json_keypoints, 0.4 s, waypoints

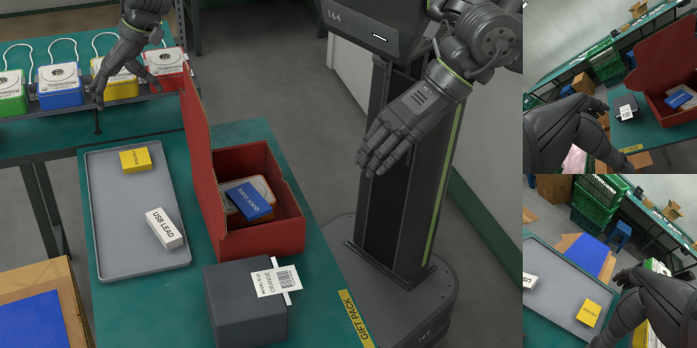R 518 -203 174, -14 16 -98, 85 -49 -20, 81, tips 13 -18 100, 18 96 100, 4 97 101, -11 97 98, -23 90 84. L 398 301 283, -3 -18 -98, -98 17 0, 81, tips 13 10 103, 18 -89 104, 3 -90 105, -11 -90 102, -24 -88 86. Base. Camera 1009 725 852, -50 -57 -65, -75 66 -1
{"right": {"points": [534.4, -222.6, 291.6, 475.2, -178.4, 184.5, 560.5, -227.9, 164.2], "thumb": [12.7, -17.5, 99.6], "index": [17.7, 95.9, 99.8], "middle": [3.5, 96.6, 101.1], "ring": [-11.0, 97.3, 98.5], "little": [-22.6, 90.4, 83.9]}, "left": {"points": [402.0, 321.8, 401.3, 348.9, 309.3, 283.1, 448.0, 291.8, 283.3], "thumb": [12.6, 10.4, 103.3], "index": [17.7, -89.1, 104.2], "middle": [3.3, -89.6, 105.2], "ring": [-10.5, -90.1, 102.1], "little": [-23.6, -87.9, 85.7]}, "base": [0.0, 0.0, 0.000]}

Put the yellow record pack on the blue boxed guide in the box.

{"right": {"points": [518.1, -233.5, 155.3, 481.9, -203.4, 34.0, 566.8, -257.2, 37.0], "thumb": [12.5, -17.5, 99.5], "middle": [3.8, 96.4, 101.7], "ring": [-10.9, 97.4, 98.4], "little": [-23.5, 92.2, 82.5]}, "left": {"points": [402.0, 321.6, 401.3, 348.9, 309.1, 283.2, 447.9, 291.6, 283.3]}}
